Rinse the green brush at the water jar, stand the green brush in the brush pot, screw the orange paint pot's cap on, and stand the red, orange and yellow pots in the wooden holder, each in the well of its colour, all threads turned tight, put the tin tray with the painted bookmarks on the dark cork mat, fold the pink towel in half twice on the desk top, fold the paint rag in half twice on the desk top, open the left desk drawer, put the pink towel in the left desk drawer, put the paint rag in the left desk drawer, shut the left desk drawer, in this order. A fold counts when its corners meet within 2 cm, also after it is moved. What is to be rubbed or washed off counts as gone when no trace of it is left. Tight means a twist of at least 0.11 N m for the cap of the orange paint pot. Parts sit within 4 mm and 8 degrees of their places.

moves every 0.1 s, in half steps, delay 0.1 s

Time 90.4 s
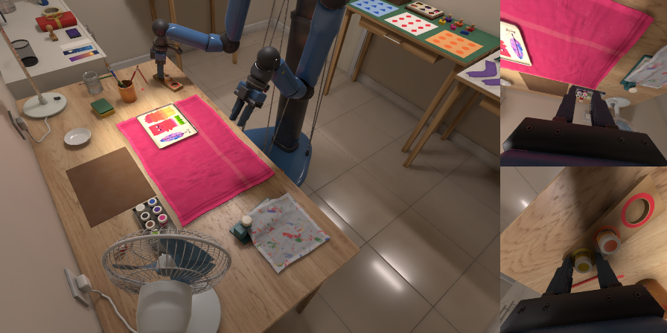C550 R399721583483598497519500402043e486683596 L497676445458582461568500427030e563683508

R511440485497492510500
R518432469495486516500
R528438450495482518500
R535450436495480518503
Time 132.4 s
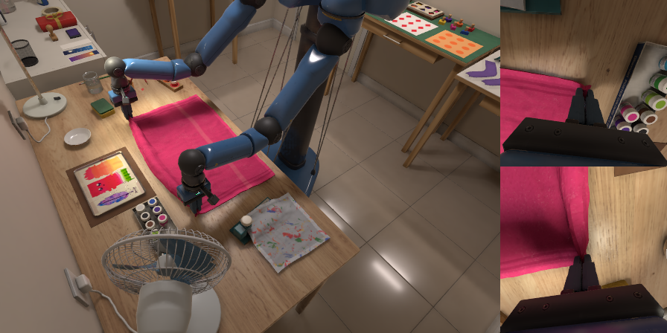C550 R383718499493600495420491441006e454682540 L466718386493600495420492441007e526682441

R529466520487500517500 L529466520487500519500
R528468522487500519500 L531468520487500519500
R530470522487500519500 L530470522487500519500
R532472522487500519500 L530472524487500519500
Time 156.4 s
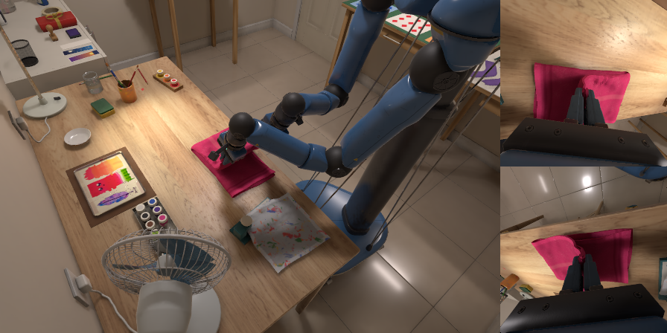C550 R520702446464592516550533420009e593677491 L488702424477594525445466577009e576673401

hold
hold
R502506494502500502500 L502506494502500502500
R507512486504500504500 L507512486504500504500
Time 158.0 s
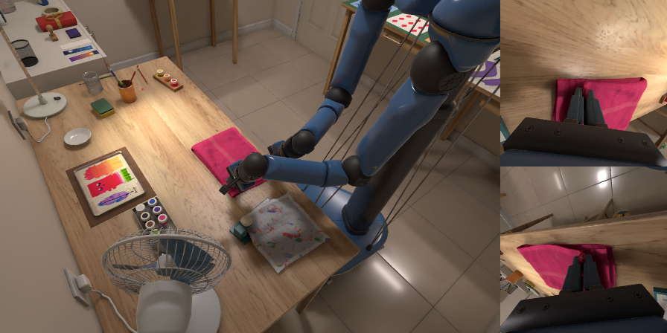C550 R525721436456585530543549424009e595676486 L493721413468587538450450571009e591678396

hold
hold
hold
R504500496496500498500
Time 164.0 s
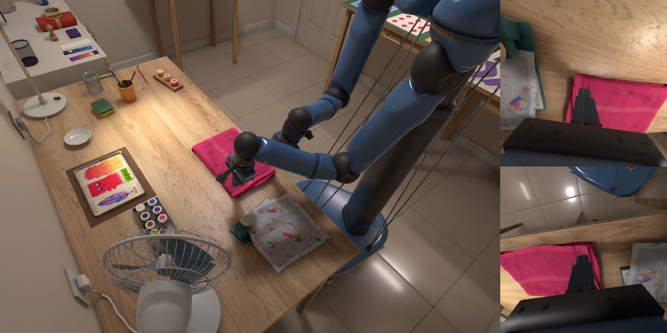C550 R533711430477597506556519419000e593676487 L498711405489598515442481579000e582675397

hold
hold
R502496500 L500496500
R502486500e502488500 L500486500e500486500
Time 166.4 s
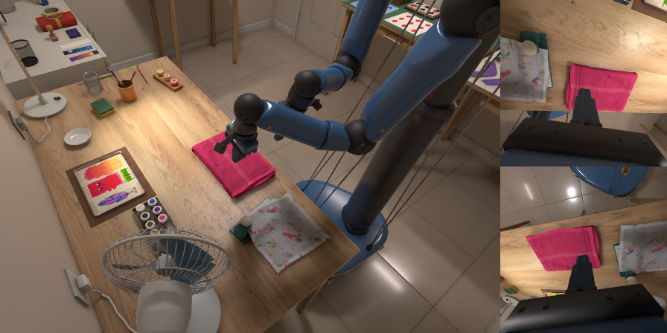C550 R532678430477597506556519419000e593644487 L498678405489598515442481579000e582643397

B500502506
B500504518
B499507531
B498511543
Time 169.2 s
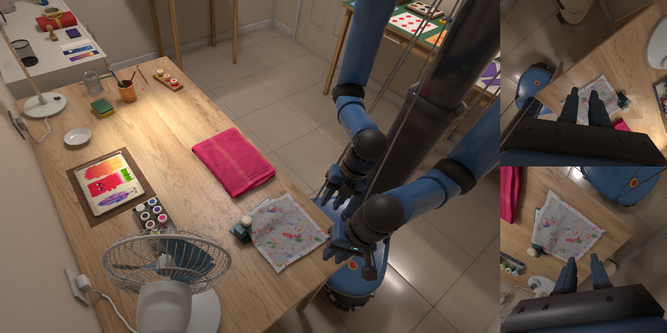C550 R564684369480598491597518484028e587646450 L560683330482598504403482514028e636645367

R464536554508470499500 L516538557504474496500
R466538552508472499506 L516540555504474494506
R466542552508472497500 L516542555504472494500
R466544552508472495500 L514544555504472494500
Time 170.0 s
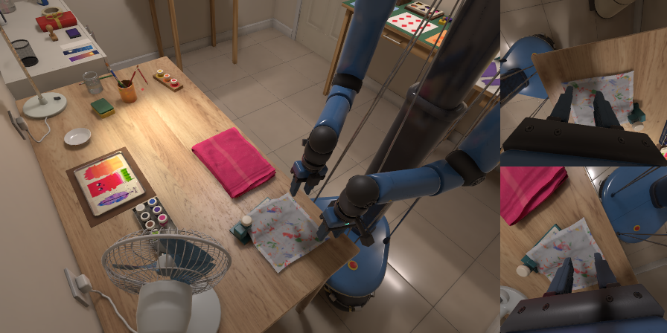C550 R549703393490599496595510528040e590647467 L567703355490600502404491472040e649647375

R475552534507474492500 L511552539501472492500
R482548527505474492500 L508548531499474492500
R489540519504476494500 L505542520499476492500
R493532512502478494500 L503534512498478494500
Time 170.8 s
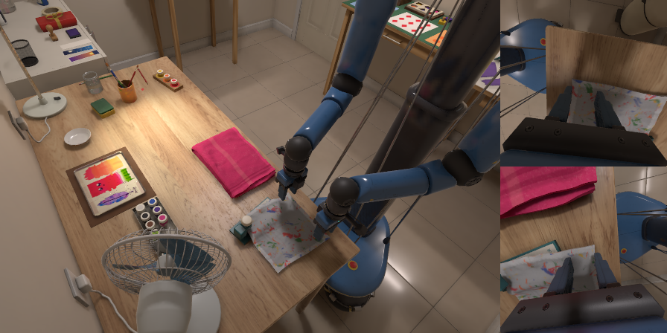C550 R543719401500600500582500557040e590647465 L569719364500600500418500443043e647647376

L500500500
hold
hold
R502506502502500500494 L502506500500500498491
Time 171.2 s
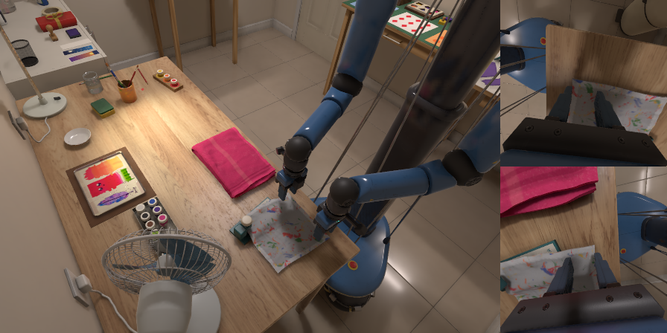C550 R543719401500600500582500557040e590647465 L569719364500600500418500443043e647647376

R504512504 L504512502
R504516502 L502514502
R502518500 L502518500
R500518500 L500518500
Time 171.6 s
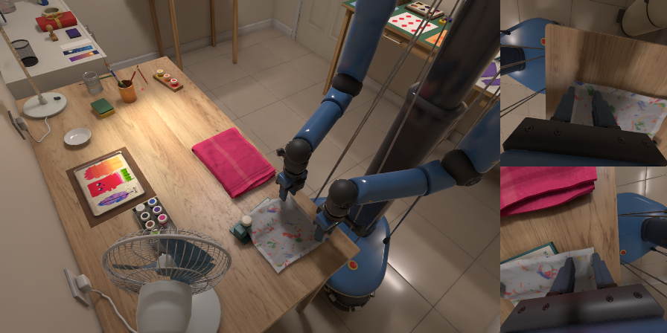C550 R544722402500600501582499557034e590647465 L570722364501600500418500443034e647647376

R500518500 L500516500
R500514500 L500514500
R500512500 L500512500
R500510500 L500510500
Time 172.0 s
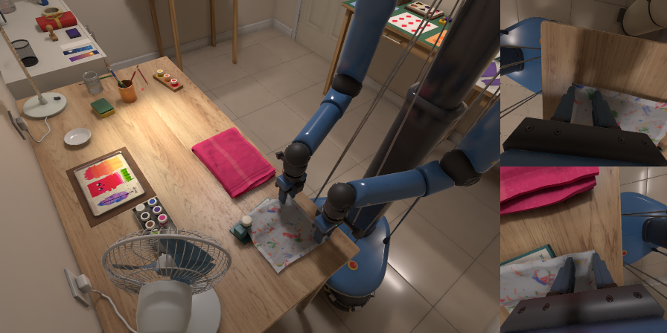C550 R544726402500600501582499557034e589647464 L570726364500600500418500443034e646647376

R500508500 L500508500
L500504500
hold
hold
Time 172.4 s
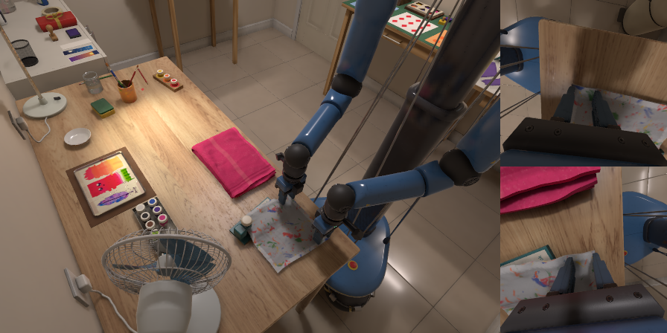C550 R544727402500600501582500557034e589647464 L570727364500600500418500443034e646647375

R498502500500500500496 L500502500500498500496
R496502498 L498502498
R496502498500500500496 L496502498500500500496
R496502498 L496502498
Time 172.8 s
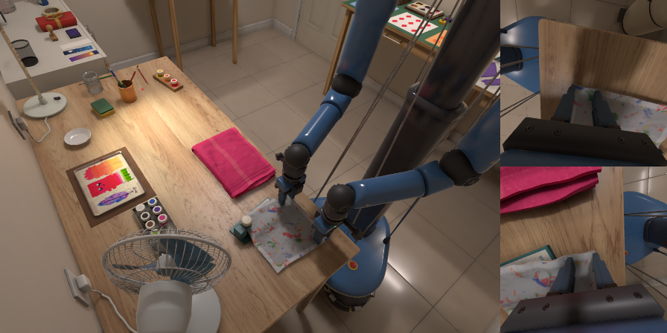C550 R543727401500600500582500557030e588647464 L569727364500600500418500443030e645647375

R496502498500500500496 L496502496500500500496
R496502496 L496502496
R496502498500500500496 L496502498500500500496
R496502498 L496502498
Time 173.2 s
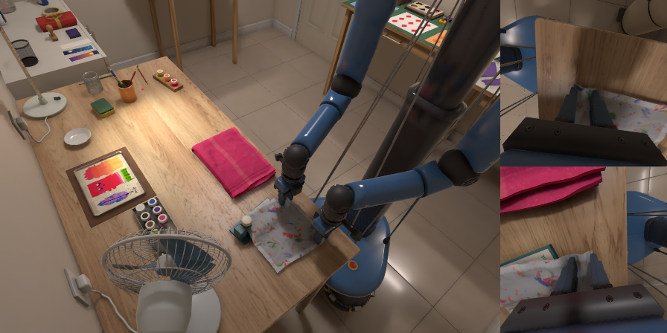C550 R543727401500600500582500557022e588647463 L569727363500600500418500443022e644646375

R496502498500500500496 L496502496500500500496
R496502498 L496502496
R496502498500500500496 L496502496500500500496
R494502496 L494502496
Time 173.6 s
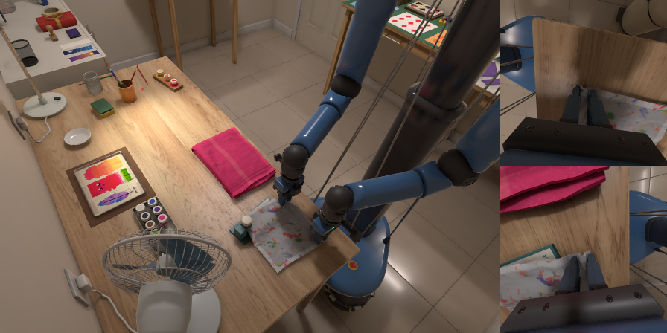C550 R542727400500600500582500557015e588647462 L568727363500600500418500443015e644646375

R496502498500500500496 L496502498500500498496
R496502498 L498502498
R498502500500500500497 L498502500500500500497
L500502500
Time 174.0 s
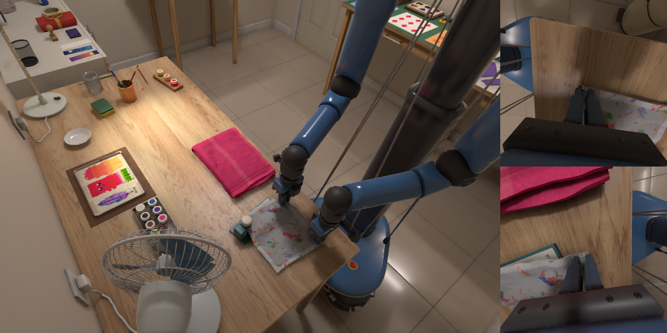C550 R541727400500600500582500557009e587647462 L567727362500600500418500442009e643646375

hold
hold
R504494502502500500497 L504494502500500500497
R508486505 L508486505
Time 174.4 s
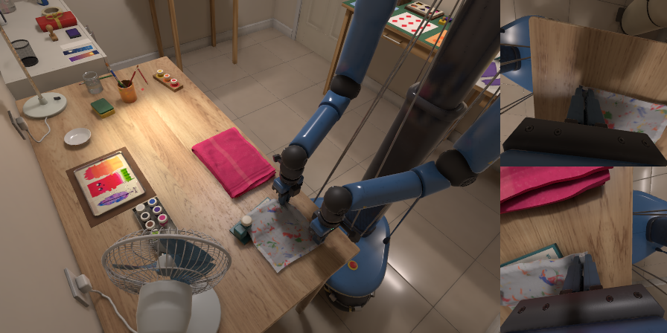C550 R541727400500600500582500557007e587647462 L567727362500600500418500442008e643646375

R519486509 L520484507
R531488512 L531488512
R539492511 L539492511
R540496507 L542496507
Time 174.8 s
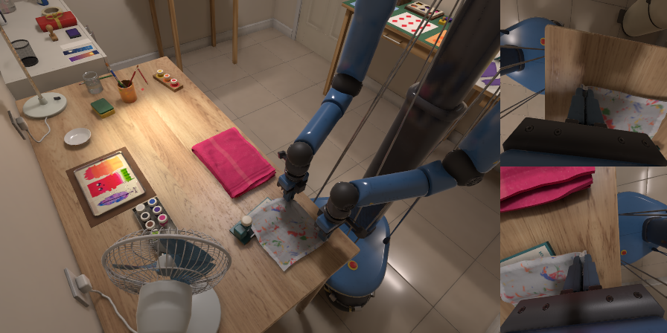C550 R546724402499600501582500557007e590647465 L572724364500600500418500442007e648647376

R540498505 L542500503
R540500501 L540500501
R542500499 L540500499
R542500499 L542500499
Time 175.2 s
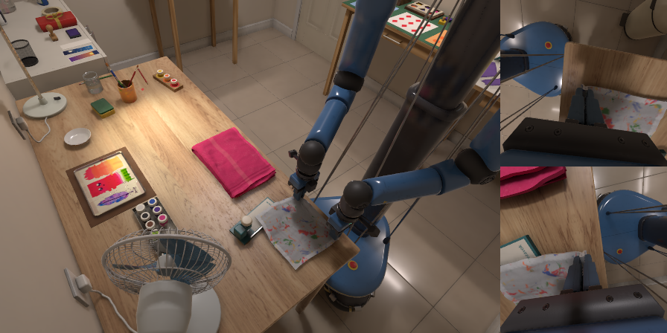C550 R555724402499600501582500557007e592646470 L581724365500600500418500442007e657647377

R542500501 L542500501
R540500503 L540500503
R540500505 L540500503
R540500507 L540502505
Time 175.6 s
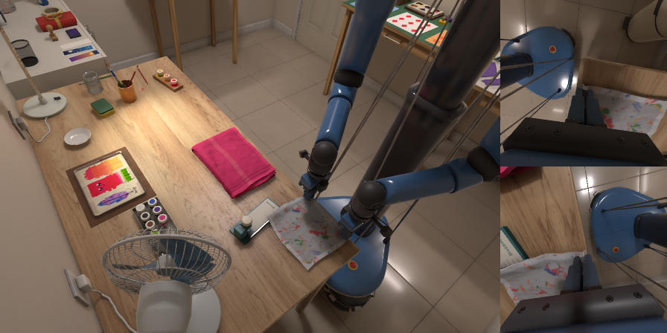C550 R565724403499600501582500557007e593646474 L591724365500600500418500442007e666646379

R536500507 L536502507
R530502506 L532500506
R522502506 L524500506
R514500503 L514500505
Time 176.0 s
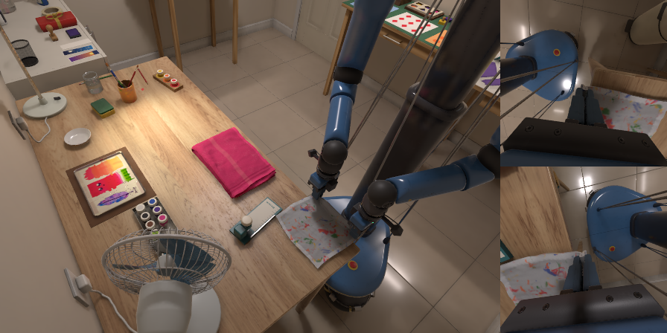C550 R572724404499600501582500557007e593646478 L598724366500600500418500442007e673644380

R508500503 L508500503
R504500502
hold
hold
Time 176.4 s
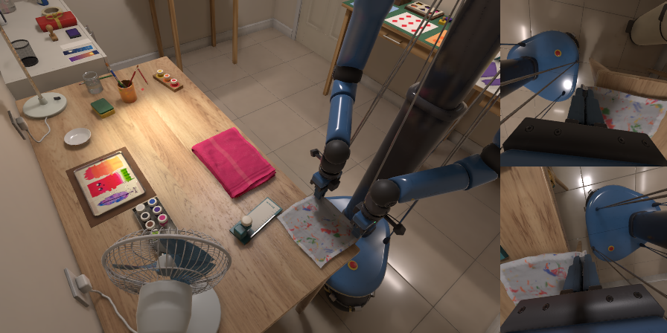C550 R574724404500600501582500557007e592645479 L600724367500600500418500442007e675644381

R496488498502500494500 L496488498502502496500
R492478493505500490500 L492478495505502490500
R485470489509500487500 L485472489509500487500
R477468484513498483500 L477470484513500483500
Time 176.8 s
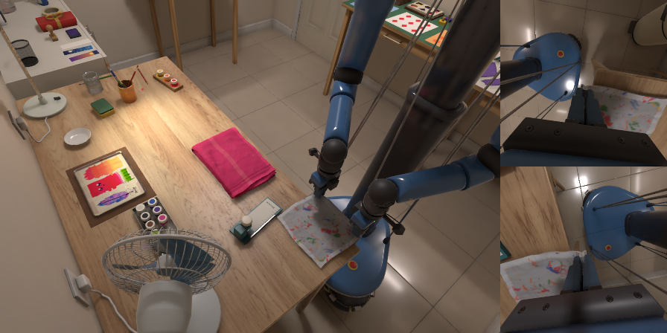C550 R573721404505600503582494557007e593646477 L599721366505600503418505443007e673644381

R473474482513498483500 L473472482513500481500
R471480482515500481500 L471480482513500481500
R469486480515500481500 L469486480513500481500
R466490477513500481500 L467490480513500481500
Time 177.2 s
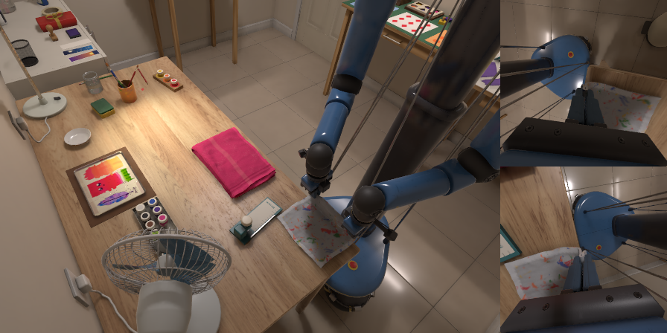C550 R566716400519597514580477556007e589647465 L592716362518597513420522444007e659646379

R464494475513500483500 L464492477513500481500
R460496473513500483500 L460496473513500481500
R458502471513500485500 L458502471513500483500
R456508471511500487500 L458510473511500485500
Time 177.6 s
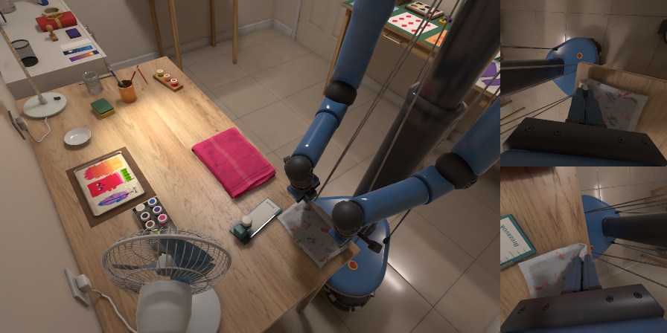C550 R558715394532592523575460553007e581645450 L584715357532592523425540448007e641646372

R458516473509500489500 L460518473509500489500
R462524475507500490500 L462522475507500490500
R468528478504500494500 L467526480
R473526482502500498500 L473526482500500498500
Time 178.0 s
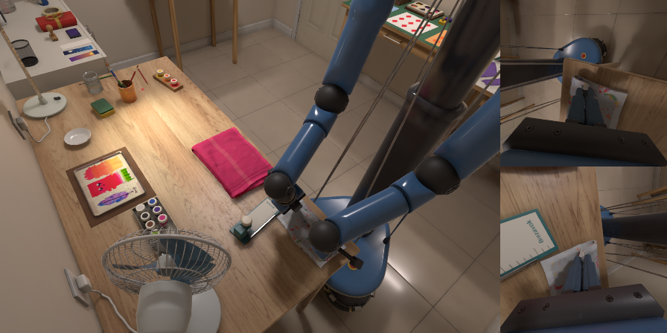C550 R549719388540587529571450550007e569640434 L575719351540587529429550451007e622641364

R481520489 L483520487
R488514493 L488512493500500500500
L494508498
R498502498
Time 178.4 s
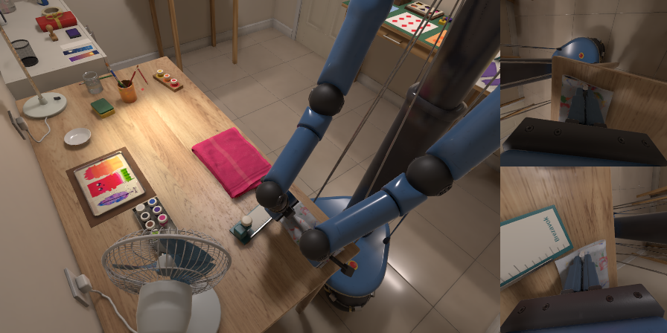C550 R545723386540586530571450549007e562634426 L571723349541586530429551451007e613636360

L500500500
hold
hold
R498500498500500502500 L498500496500500502500
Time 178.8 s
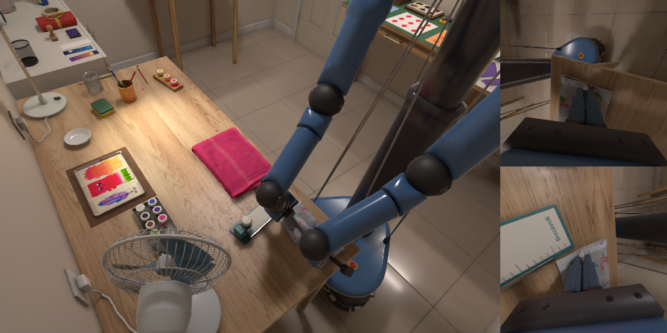C550 R545723385540587530571450550007e562634425 L571723348541586529429550451007e613636359

R494500494498500502509 L496500494498500504509
L496500496
hold
hold
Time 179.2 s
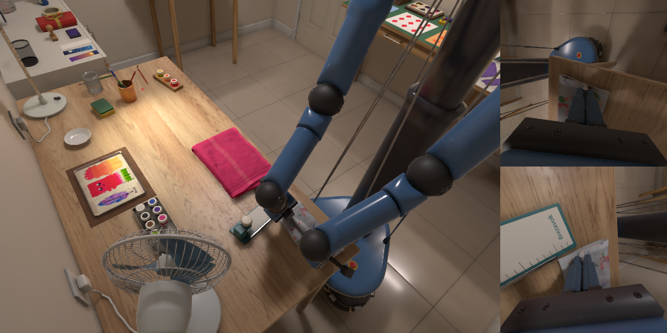C550 R544723385539587529571451550007e561634425 L571723347539587529428549450007e613636359

hold
hold
R500498500500500502514 L500498500500500500514
R498496498498500504500 L500496498498500504500
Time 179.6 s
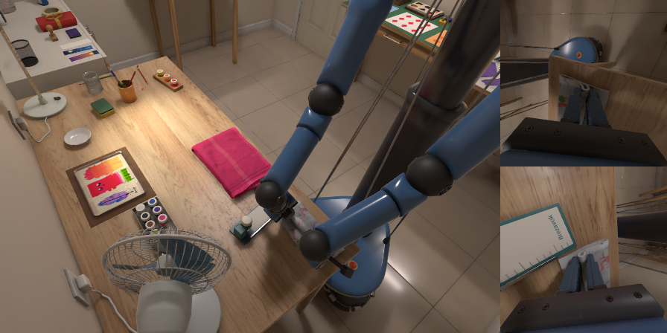C550 R544723385539587529571451550022e561634425 L571723348539587529428549450023e613636359

R496494498496500506516 L498494498495500508516
R494490496493500510500 L494490498493500510500
R492486495491500513508 L490486495491500513508
R490484493489500515500 L490484493489500515500
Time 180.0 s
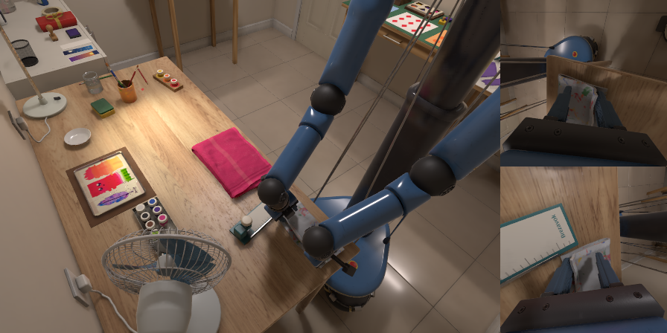C550 R543722384534591525574458552051e564636428 L569722347534591525425542448051e617638361

R491484491489500515500 L491484491489500515500
R491482491489500515500 L489480491489500513500
R490478493489500513500 L490478493489500513500
R492472495489500513500 L494472496489500515500
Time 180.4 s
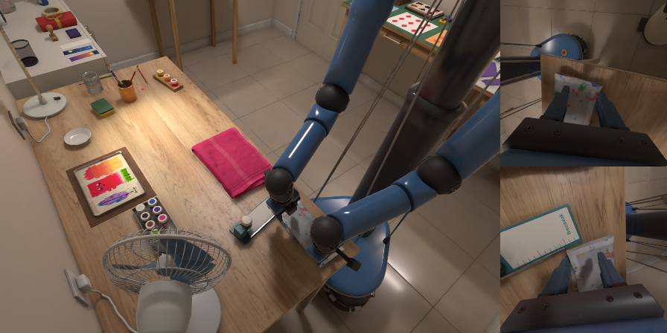C550 R541718382523596517578471555052e570640435 L567717345523596517421529445052e624642365

R496468498489500513500 L498468498489500513500
R500470500491500511500 L500470500491500511500
R502476502495500510500 L500478500495500508500
R502488502498500504500 L500488500498500504500
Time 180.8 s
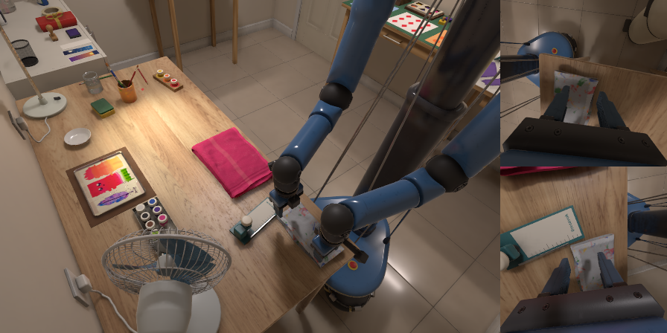C550 R540711382514599510581483557052e574643442 L567711345514599510419517444052e631644368

hold
hold
hold
hold
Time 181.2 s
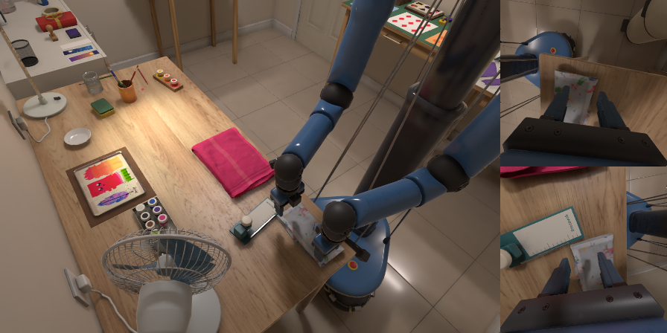C550 R540710382513599510581484557052e575644443 L566710344513599509419516444052e633644369

R506498494500506504500 L513492493500498504500
R513496487500514506500 L523484482497496508500
R519496481497522508500 L534476470495496512500
R526494476497528510500 L543470461495494516500
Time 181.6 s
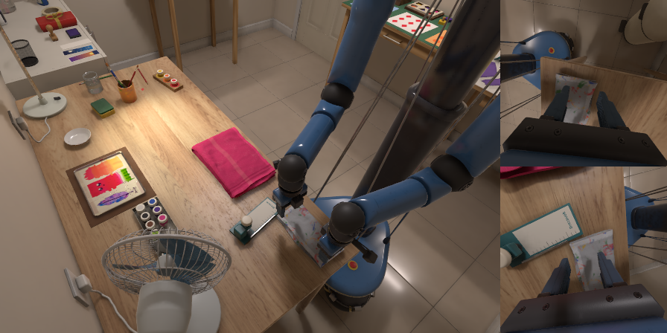C550 R542710380511599508585487551052e576644443 L570708342509599508419512442052e636645370

R528496474499530510500 L547470459495492514500
R528496474497532508500 L545470461493492512500
R526496476497532508500 L541472463493494510500
R526498476497532508500 L539474465493496510500
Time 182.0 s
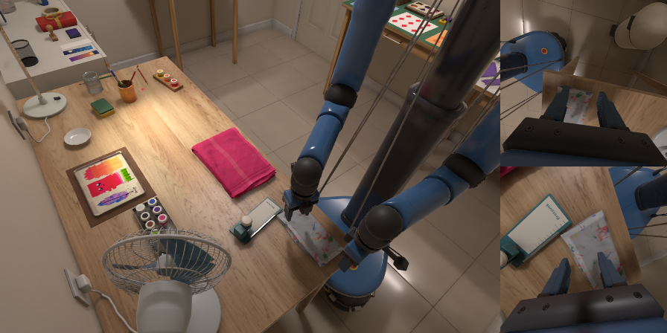C550 R548709374505600505595494529052e579644443 L580701333498600504422501437052e647647373

R526498474496532506500 L536474469493496508500
R526498474496530506500 L536476471494494506500
R526500474498530506500 L534478470494496506500
R528500474496532504500 L530478472494498506500
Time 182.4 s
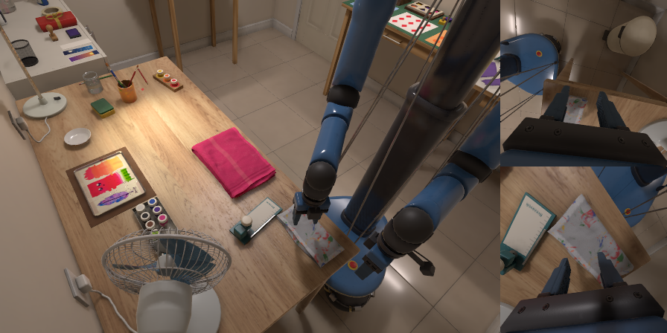C550 R554709368500600501600500503052e581644442 L589695325491600499425492435052e654647378

R528500476496532504500 L528480474496498504500
R528500476496532504497 L526482476496498504500
R528502474498532504500 L524484480494500504500
R530506472498532502500 L524484480494500504500
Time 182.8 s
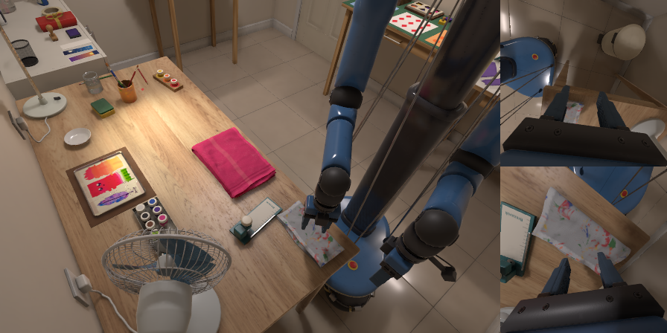C550 R560709363497600499598502481052e582644441 L594691320488599495426488434052e655647379

R530510470500532502500 L524484480496500504500
R530512470502532502500 L521484481496502502500
R528514472502532502500 L519486483494502502500
R526516476502532502500 L517488485494502502500
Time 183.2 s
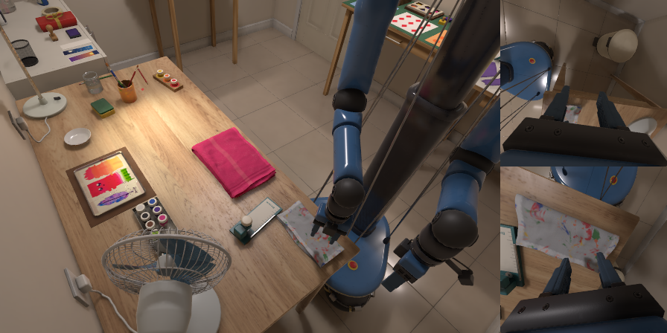C550 R567711356495600500590504457049e583642435 L599688316485599492425483435052e656647381

R522514479504532502500 L515490487496504502500
R517514483504532502500 L513490489498504500500
R513514487504532502500 L511492491498504500500
R513514489504530504500 L509494493496506500500
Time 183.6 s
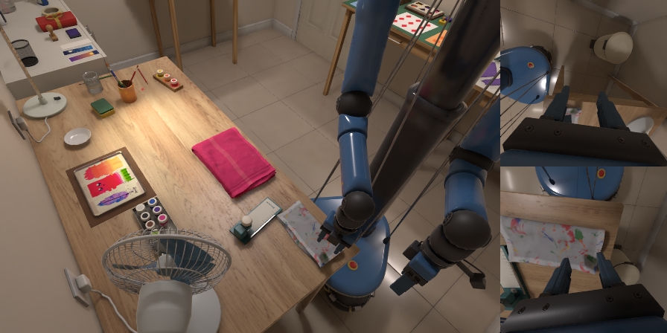C550 R571715352494600504577508436049e584639427 L602685313484598489424481438052e656646382

R509512493504528504500 L506496494496506500500
R506512496504524502500 L506496494498504500500
R504508496502518502500 L504496496498504500500
R502506498502512502500
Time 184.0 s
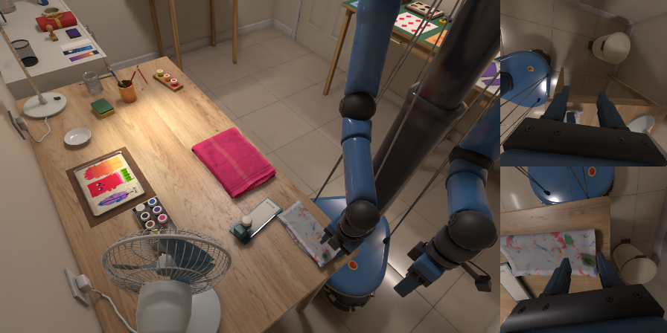C550 R573718350493599509562512423049e584636421 L604685311484598488422480441052e656646383

hold
hold
R500500500
hold
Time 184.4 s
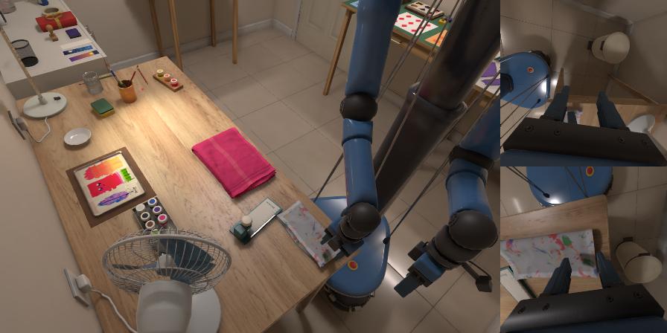C550 R573719350492599510559512420049e584636420 L604684311484598487421480442052e656646383

hold
R500508500500502500500
R500516500
R500522500
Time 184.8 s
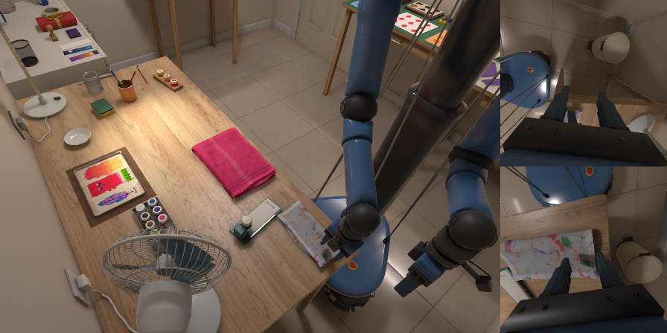C550 R573720350492599510559512420049e584635419 L604684311484598487421480442052e656646383

R502524500
R500522500
R500520500
R500516500
